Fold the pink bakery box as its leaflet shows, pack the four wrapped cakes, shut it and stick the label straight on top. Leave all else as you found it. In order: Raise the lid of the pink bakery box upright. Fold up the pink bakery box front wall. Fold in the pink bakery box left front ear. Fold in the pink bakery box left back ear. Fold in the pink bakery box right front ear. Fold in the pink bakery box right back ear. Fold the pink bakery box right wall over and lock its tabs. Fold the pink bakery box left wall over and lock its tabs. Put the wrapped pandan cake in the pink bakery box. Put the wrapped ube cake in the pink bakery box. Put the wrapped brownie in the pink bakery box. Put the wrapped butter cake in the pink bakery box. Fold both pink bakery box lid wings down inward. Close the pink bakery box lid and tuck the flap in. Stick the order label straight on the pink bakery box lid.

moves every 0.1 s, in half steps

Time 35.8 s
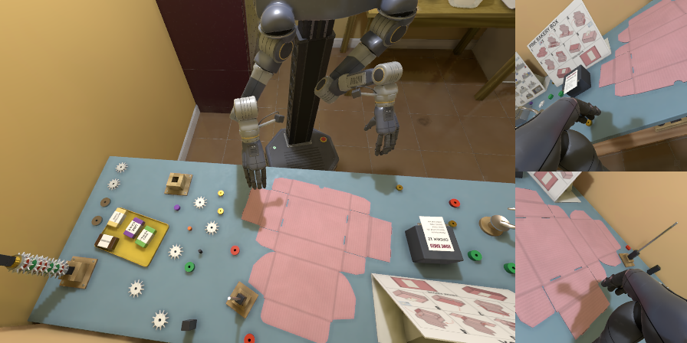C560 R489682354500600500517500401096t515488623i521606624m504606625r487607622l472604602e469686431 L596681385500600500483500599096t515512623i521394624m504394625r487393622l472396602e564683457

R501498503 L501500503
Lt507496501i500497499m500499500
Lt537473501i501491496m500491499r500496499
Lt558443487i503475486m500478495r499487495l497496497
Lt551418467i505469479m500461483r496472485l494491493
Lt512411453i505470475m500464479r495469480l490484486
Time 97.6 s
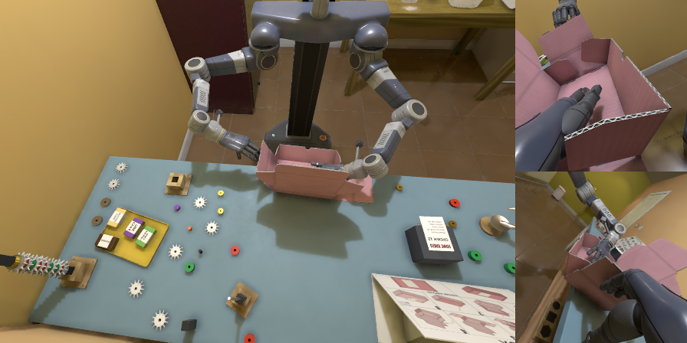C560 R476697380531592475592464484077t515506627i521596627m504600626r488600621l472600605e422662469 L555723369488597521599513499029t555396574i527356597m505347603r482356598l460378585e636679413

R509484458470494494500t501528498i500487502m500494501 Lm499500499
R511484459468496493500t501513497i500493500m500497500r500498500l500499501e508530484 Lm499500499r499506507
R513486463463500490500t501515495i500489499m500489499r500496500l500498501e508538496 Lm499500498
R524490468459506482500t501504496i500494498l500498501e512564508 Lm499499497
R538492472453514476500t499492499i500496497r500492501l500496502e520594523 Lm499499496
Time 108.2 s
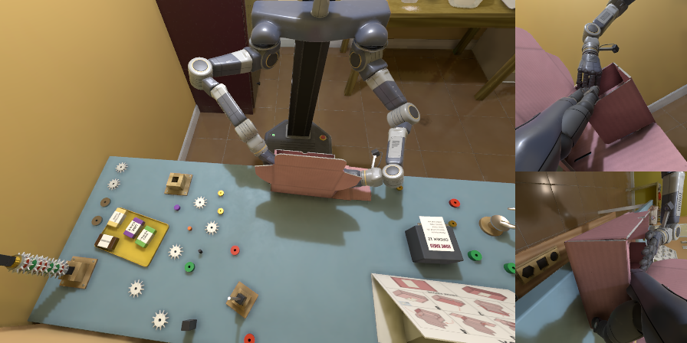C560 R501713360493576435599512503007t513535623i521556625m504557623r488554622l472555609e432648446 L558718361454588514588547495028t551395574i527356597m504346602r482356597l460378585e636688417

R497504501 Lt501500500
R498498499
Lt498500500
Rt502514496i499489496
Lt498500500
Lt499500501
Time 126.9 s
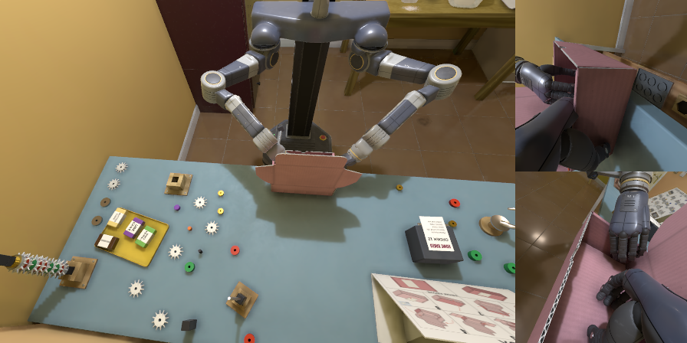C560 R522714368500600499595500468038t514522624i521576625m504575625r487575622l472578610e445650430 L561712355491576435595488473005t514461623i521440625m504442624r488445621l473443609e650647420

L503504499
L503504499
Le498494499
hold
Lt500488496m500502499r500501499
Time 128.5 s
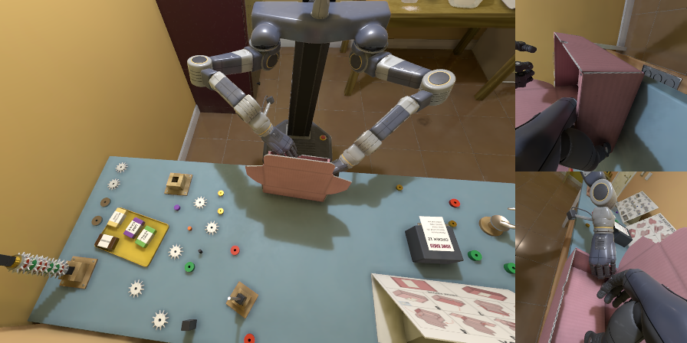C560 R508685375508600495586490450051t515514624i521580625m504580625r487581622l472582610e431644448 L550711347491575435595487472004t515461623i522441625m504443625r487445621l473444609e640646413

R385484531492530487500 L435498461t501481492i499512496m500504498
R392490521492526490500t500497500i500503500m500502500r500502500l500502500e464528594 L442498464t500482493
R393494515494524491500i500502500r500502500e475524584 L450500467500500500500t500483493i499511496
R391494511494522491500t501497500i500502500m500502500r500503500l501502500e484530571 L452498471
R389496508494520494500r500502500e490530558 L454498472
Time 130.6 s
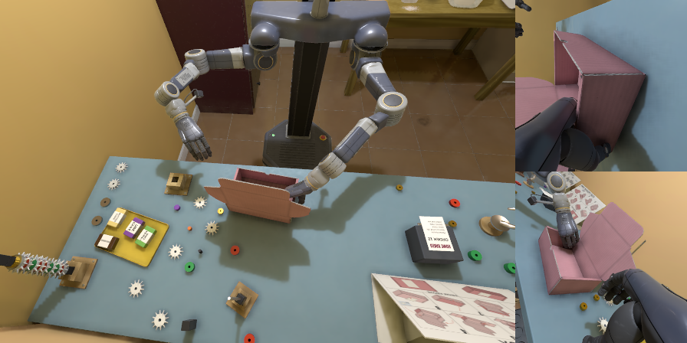C560 R435681378518595474554469422062t515508624i521585625m504585625r487586622l472588610e420660484 L518711326490575435595487470004t514462624i521441626m504443625r487445622l473444609e605655400

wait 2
Lt500491497i500505498m500502499r500501500
Lt500501500i500501500m500501500r500501500
Lt500502500i500498500m500498500r500498500l500498500
Lt500502500i500497500m500497500r500497500l500497500
Lt500503500i500496500m500495500r500495500l500495500
Lt500508500i500492500m500492500r500489500l500492500
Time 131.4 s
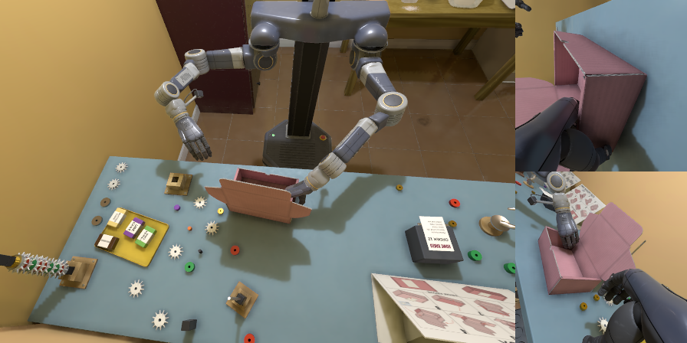C560 R435681378518595474554469422062t515508624i521585625m504585625r487586622l472588610e420660484 L518711326490575435595487470011t514465624i521438626m504440625r487442622l473441609e605655400

Lt500516500i500486499m500486500r500483500l500486501
Li500489500m500488501
Li500493500r500491500l500489500
Lt501504500l500493499
Lm500499500
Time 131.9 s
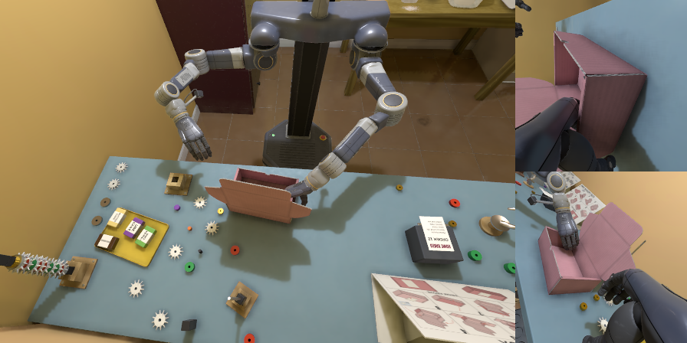C560 R435681378518595474554469422062t515508624i521585625m504585625r487586622l472588610e420660484 L518711326490575435595487470040t514480624i521425626m504426626r487425622l473424609e605655400

hold
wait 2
L502496504
L502494504
L502478504506496499500
L503454507514492500500
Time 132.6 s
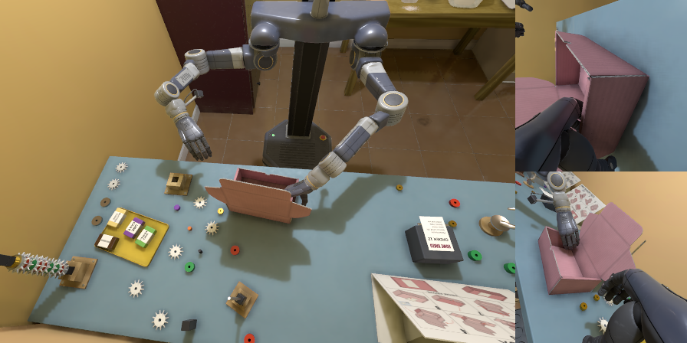C560 R435681378518595474554469422062t515508624i521585625m504585625r487586622l472588610e420660484 L519709327491576436595487471041t515481624i521425626m504425625r487425622l473422609e604654400

L499436512522488503500
L496426514529482503500
L499426516534476503500t500501500i500499500m500499500r500499500l500499500e466456504
L502436526537472506500e475458505
R502498501 L517448536535464509500t500504501i500497500m500496500r500496500l500497500e513458509
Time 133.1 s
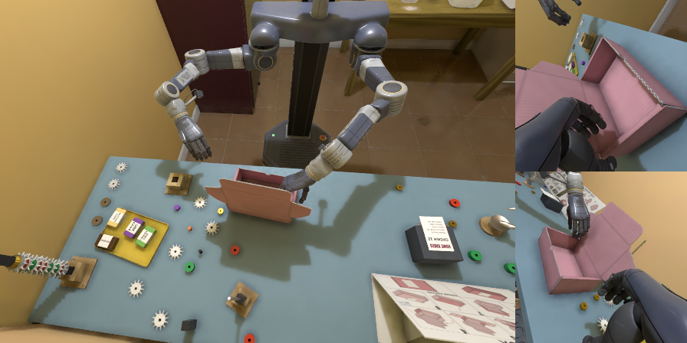C560 R435681378518595474554469422062t515508624i521585625m504585625r487586622l472588610e420660484 L518692332498591459599496488042t515482624i521424626m504425625r487424622l473422609e599643401

L537458546530456516500i500497500m500497500
L553468550525454519500t500504500i500496500m500496500r500496500l500496500
L561478548519458518500
L549486535513472513500
L522494517507488507500e534518503
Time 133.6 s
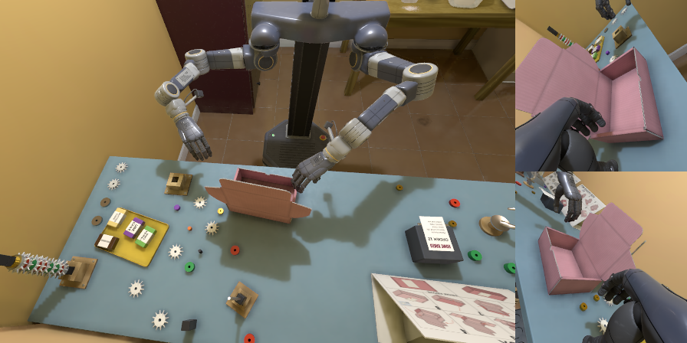C560 R435681378518595474554469422062t515508624i521585625m504585625r487586622l472588610e420660484 L531684344496598478596510525051t515486624i521420626m504420625r487420622l473417609e620632407

Le512546489
Le504556486
Le501554488
Le498556489
L503498502t500501500i500499500m500499500r500499500l499499500e495556489
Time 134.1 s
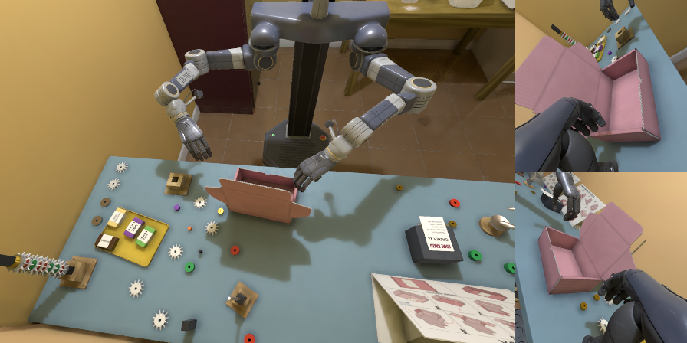C560 R435681378518595474554469422062t515508624i521585625m504585625r487586622l472588610e420660484 L531684344495598480596510527051t515487624i521420626m504420625r487420622l473417609e622646404

L524498511501492503500r500498500e522548503
L554496524504482508500r500499500e559530520
L576490530507478512500t500502500i500498500m500498500r500498500l500499500e579512533
L584490532506478513500t500501500m500499500
L590494534504478512500t500502500i500498500m500498500r500498500l500498500
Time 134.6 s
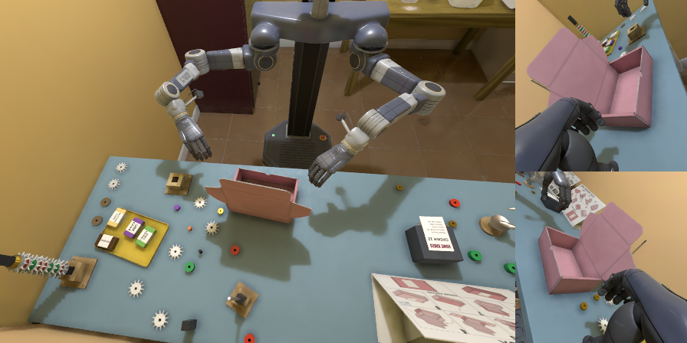C560 R435681378518595474554469422062t515508624i521585625m504585625r487586622l472588610e420660484 L545683350490598482589517542055t515488624i521418626m504418625r487417622l472416609e638653410

L594494532505478511500e582512557
L601494532503480509500t500502500i500498500m500498500r500498500l500498500e580512568
L608496533503482509500i500499500r500499500e577516576
L613496532503484509500t500502500i500498500r500499500e571528584
L619494531502484508500m500499500r500499500l500499500e564530591
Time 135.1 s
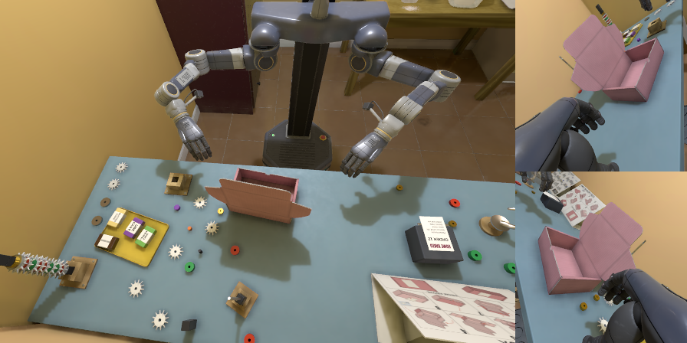C560 R435681378518595474554469422062t515508624i521585625m504585625r487586622l472588610e420660484 L574681359484597482578524558059t515490624i521416626m504416625r487416622l472413609e660658431

L628498532500486507500m500499500e555534597
L632498533500488507500t500501500e542540595
L638498532501488506500m500499500e531542593
L643498531499490504500e522536589
L651500529499494504500e513534578
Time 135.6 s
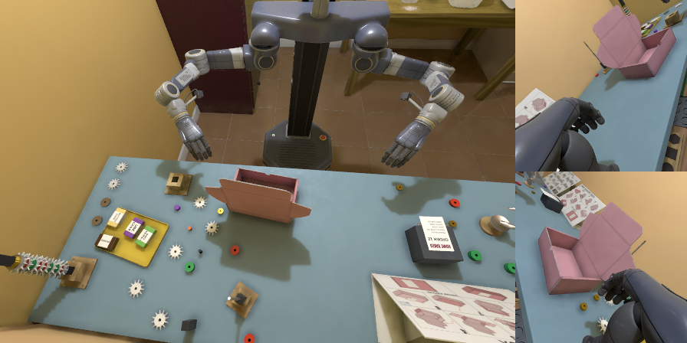C560 R435681378518595474554469422062t515508624i521585625m504585625r487586622l472588610e420660484 L611681367480596479568530567061t515491624i521415626m504415625r487415622l472412609e672669458

L657500528499496504500e507522565
L611500521499498502500e503510538
L544498510e501504510
hold
hold
